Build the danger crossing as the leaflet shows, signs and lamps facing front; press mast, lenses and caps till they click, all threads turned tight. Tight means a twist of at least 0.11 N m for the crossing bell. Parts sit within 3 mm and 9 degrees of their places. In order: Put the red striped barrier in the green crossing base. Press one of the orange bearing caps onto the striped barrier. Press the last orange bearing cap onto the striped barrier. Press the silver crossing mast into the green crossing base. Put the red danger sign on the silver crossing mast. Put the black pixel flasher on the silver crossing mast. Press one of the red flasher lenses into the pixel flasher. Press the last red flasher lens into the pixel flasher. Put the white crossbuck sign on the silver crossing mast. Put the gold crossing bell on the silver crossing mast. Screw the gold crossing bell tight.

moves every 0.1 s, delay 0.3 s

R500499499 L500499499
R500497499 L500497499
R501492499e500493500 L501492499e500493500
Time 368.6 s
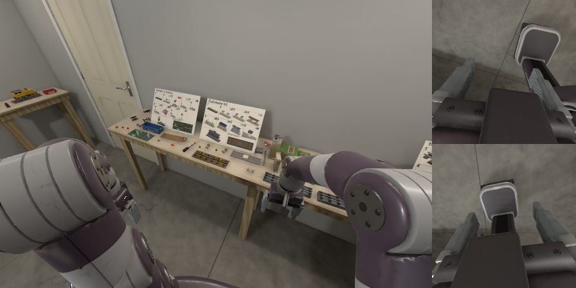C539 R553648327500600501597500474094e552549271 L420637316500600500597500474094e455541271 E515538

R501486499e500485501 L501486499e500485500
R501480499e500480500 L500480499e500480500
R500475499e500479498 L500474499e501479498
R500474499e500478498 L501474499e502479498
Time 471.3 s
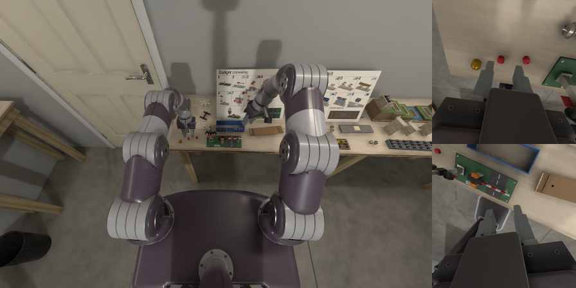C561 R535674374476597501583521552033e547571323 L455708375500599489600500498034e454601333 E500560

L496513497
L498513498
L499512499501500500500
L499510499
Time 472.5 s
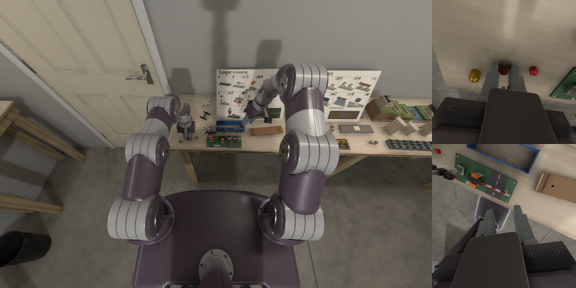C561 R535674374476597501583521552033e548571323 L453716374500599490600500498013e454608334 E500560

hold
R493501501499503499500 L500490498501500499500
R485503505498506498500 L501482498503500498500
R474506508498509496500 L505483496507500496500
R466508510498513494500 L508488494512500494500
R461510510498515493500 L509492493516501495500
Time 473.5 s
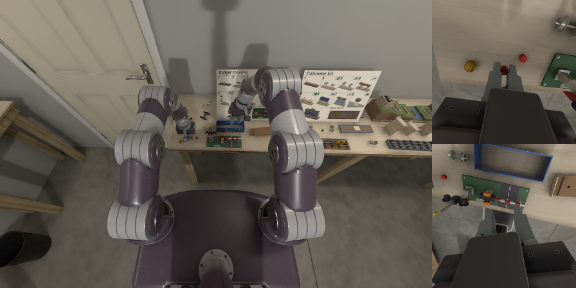C561 R516680379487599500595512528033e533579326 L458709372507599514600494497013e454592329 E500560

R455513501500514494500 L507495493517499504500
R463518498500511496500 L507495493517501502500
R474522495500508498500 L509494493517502498500
R487520495 L512493493518503496500
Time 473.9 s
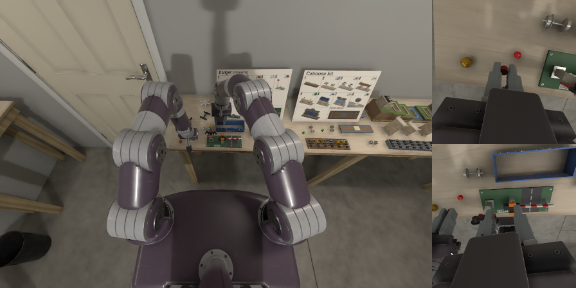C561 R496685381498600500600502506033e518589327 L460707369499593538600503498013e460588327 E500560

R496515495 L513493493518503496500
R500508497 L513493494518503497500
R501502498 L512493495518502498500
R501499499500500500500 L512493494518501498500
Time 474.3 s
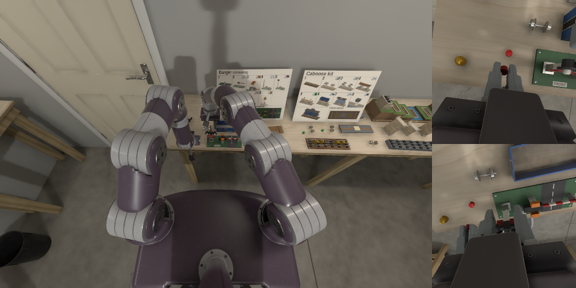C561 R489694379501600500600499499033e513598327 L465705367503580560600501494013e463590324 E500560

L512492494519500499500
L512492495519499500500
L512491496519499500500
L513491496519499500500
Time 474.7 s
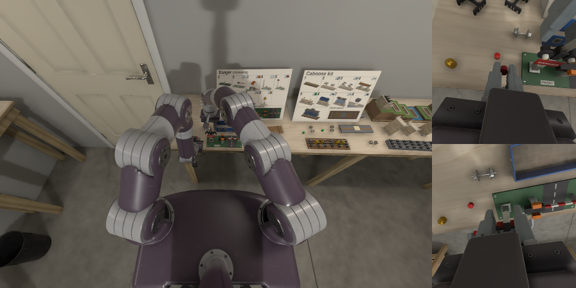C561 R489695379501600500600499499033e513598327 L470702365505561579600500493013e469598322 E500560

L514491497519498500500
L514491496519497500500
L513491496518497499500
L512492497516497499500
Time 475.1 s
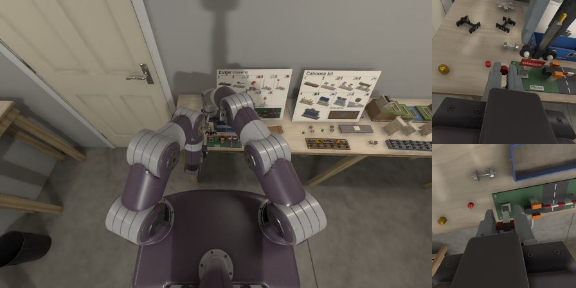C561 R489695379501600500600499499033e513598327 L475698363504538592600503495013e478608318 E500560

L511493498514498499500
L508495503510499499500
L505497507506499499500
L503498505
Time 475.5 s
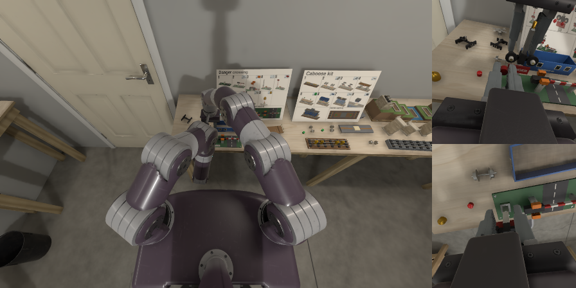C561 R489695379501600500600499499033e512598327 L480695362500515599600503499013e487618313 E500560

L501499501
hold
hold
hold
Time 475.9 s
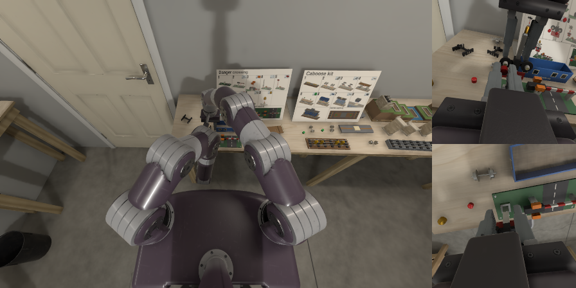C561 R489695379501600500600499499033e512598327 L482694365499510599600502500013e488621312 E500560

hold
R501499499
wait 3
R500500496 L501499503
R499502493501500500500 L502499507
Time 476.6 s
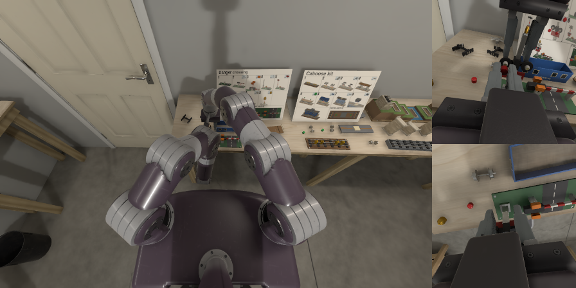C561 R489695379501600500600499499033e513598327 L482694365499510599600502500013e487620312 E500560

R499502492 L501499507
R500501492501501500500 L501499506
R500500493 L501499506
R500499495 L500499506
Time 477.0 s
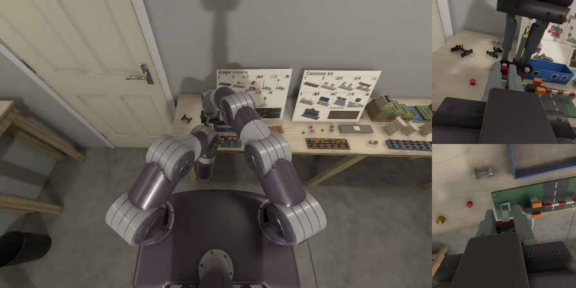C561 R489695377500600500600500499033e512597327 L482694367499510600600502500013e487620313 E500560

R500499493 L500499505
R500500490 L501499507
L501499507501500500500
hold
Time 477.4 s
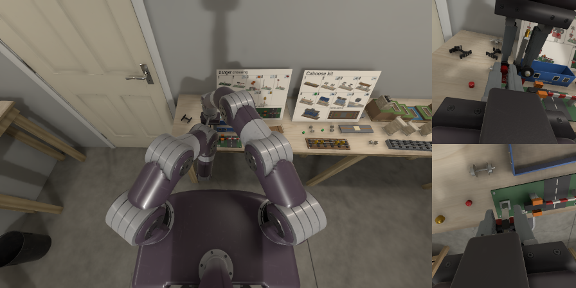C561 R489696376500600502600500497033e512595326 L482694369500510599600502500013e486620314 E500560

R500500493 L500499503
R500500496 L500499500500500500500
R500500497 L500499498
R500500499 L500499496
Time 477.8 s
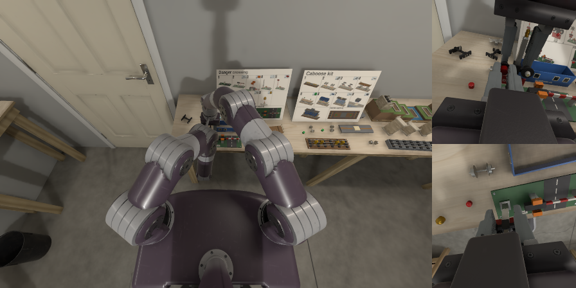C561 R489696376500600503600500497033e512595326 L482694369500510600600502500013e486621314 E500560

L500499495
hold
R500498498
hold
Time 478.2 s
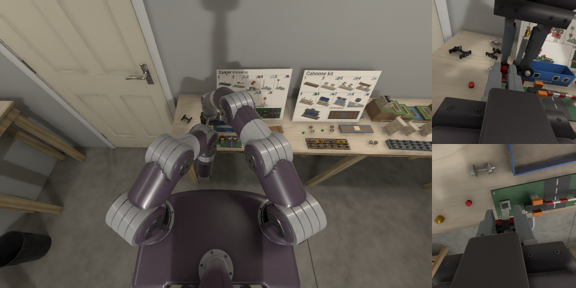C561 R489696376501600501600500498033e512596326 L482694368500510600600502500013e486620314 E500560

hold
L500499498
L500499500500500500513
hold
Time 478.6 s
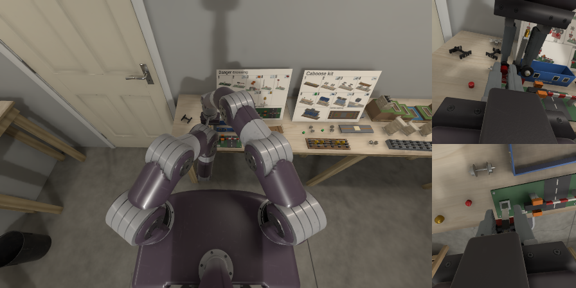C561 R489696376500600501600500498033e512596326 L482694368500510600600502500013e486620313 E500560

hold
hold
hold
hold
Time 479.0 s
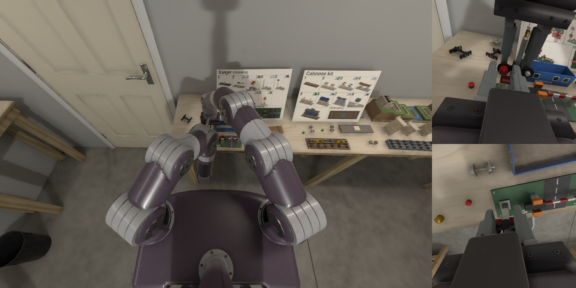C561 R489696376500600501600500498033e512596326 L482694369500510600600502500026e486620314 E500560

R501493504 L498498492499500500500
R504488510 L496498486497501500500
R518489513 L493498488492501498500
R533493513 L488500494487501497500
R537495512 L486500498485500496500
R535497510499500500500 L485500499484500496500
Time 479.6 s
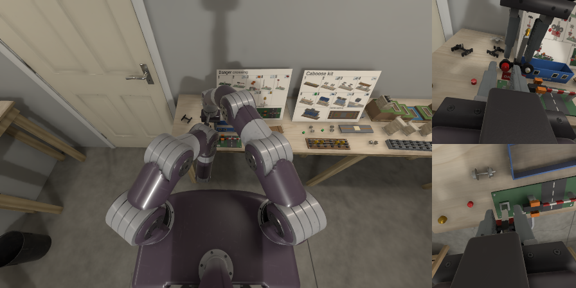C561 R492693380501600501600499498033e514596328 L480694365501516599600501499026e486617314 E500560

R527498506 L485499499483500496500
R518499503500500500500 L485499499483499495500
R509499501 L486500498483499495500
L487501499483498496503
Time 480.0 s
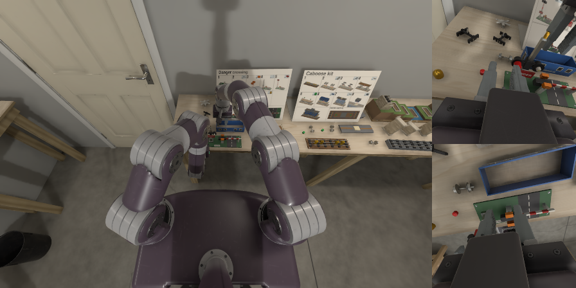C561 R506691385500600500600500498033e523595330 L474694364503538592600494499026e477604318 E500560

L488500500483497496500
R500499499 L490500501483497496500
L492501502483497496500
L493502503483497496500
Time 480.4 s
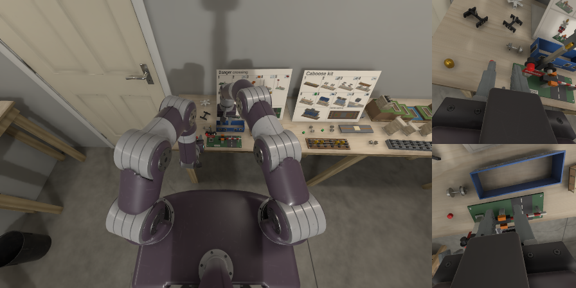C561 R509691386500600500600500498033e524595331 L469695364504560580599487505029e468592320 E500560

L495502503483497495500
L497501504482497494503
L498502504482497494500
L499502505482497495500
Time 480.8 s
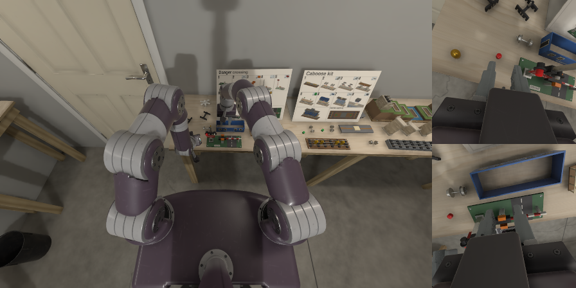C561 R509691386500600500600500498033e524595331 L466696366506577564598482513029e462583321 E500560

L500502506483496498500
L499503506484494501500
L499503507485493505500
L499503507485492507500
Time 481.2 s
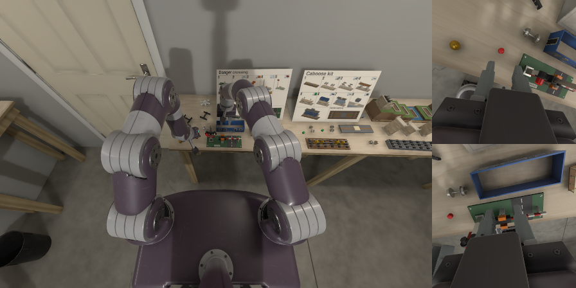C561 R509691386500600500600500498033e524594331 L465697368510590542595479523032e458579323 E500560

L501503507486492507500
L502503507485493506503
L502504507484494501500
L504506506484494496500
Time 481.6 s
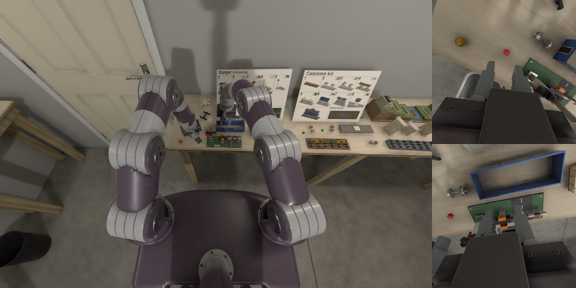C561 R509691386500600500600500498033e524594330 L464699372499598521593493537032e461582325 E500560

L505510506486494494500
L504515505487495495500
L502516502492497497500
L501514500
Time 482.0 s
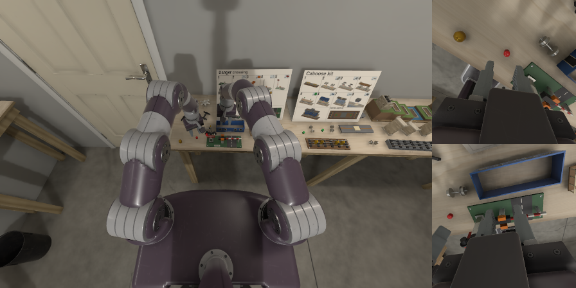C561 R509691385500600500600500498033e524594330 L466702375501600498589500546035e461592330 E500560

L500508498500500499500
L500502498
hold
hold
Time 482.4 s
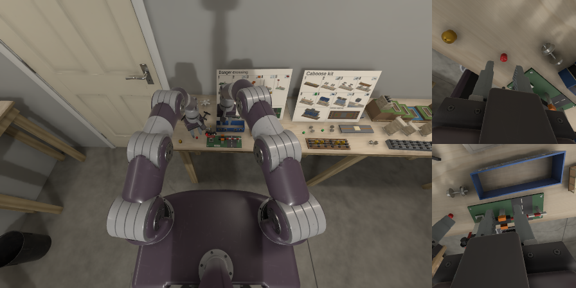C561 R509691385500600500600500498033e524594330 L466708376505599490587501549035e460601333 E500560

L499504500
L499510501
L499513501
L499514500
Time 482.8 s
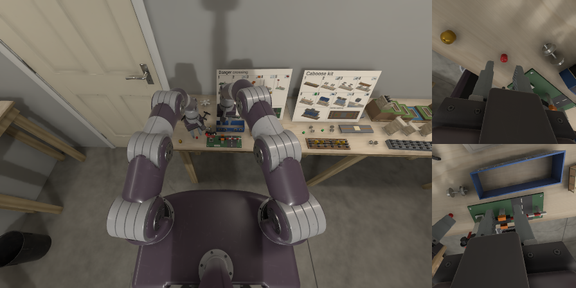C561 R509691385500600500600500498033e524594330 L466709376505599491588500548035e460602333 E500560

L499513499
L499509499
L500504499
hold
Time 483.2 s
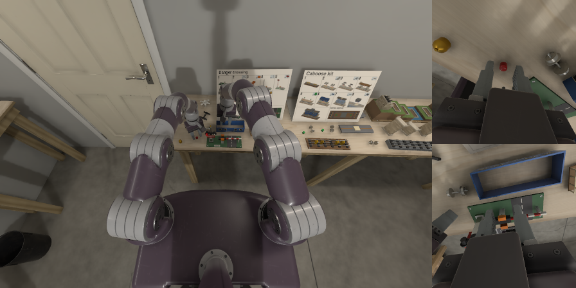C561 R509691385500600500600500498033e524594330 L466715377505599490588500548035e459608333 E500560

hold
L500499499501500500465
hold
hold
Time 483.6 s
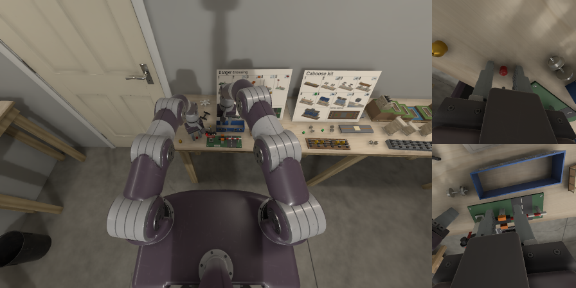C561 R509691385500600500600500498033e524594330 L466716377505599491587500548035e459609334 E500560

hold
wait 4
Re500504501 Le501500504
hold
L500497498
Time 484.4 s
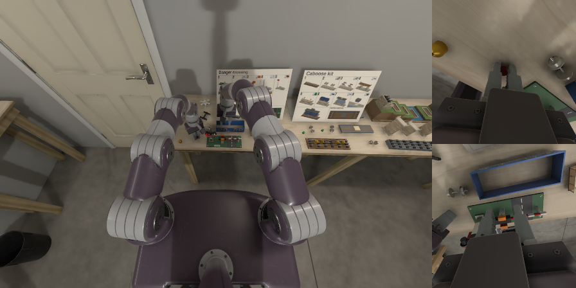C561 R509691385500600500600500498033e524594330 L466716377505600491587500548013e459609333 E500560

L500489498
L500482497502501499500
L500480493507503497500
L499482487512505496500
